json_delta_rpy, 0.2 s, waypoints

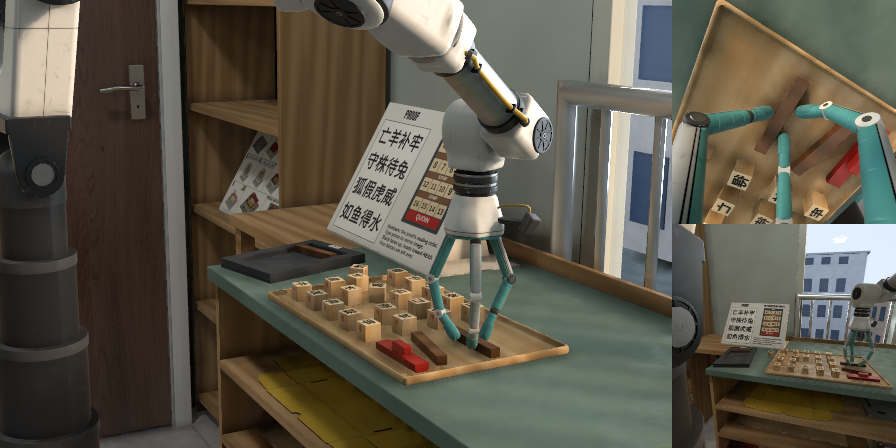R 487 -426 802, 0 0 -100, -100 9 0, 31, tips 0 -21 200, 19 11 199, -20 12 199. Base. Camera -399 -1488 1267, 52 83 -22, 85 -53 0

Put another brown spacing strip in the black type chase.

{"arm": {"position": {"x": 0.0, "y": 0.1, "z": -4.8}, "rotation": {"roll": 0.0, "pitch": -0.1, "yaw": 0.0}, "grip": 0.14, "thumb": {"thumb_x": 0.0, "thumb_y": 5.0, "thumb_z": 0.0}, "index": {"index_x": -2.3, "index_y": -1.6, "index_z": 0.0}, "middle": {"middle_x": 2.3, "middle_y": -1.5, "middle_z": 0.0}}, "base": {"forward": 0.1, "left": 0.1, "turn_left": 0.0}}
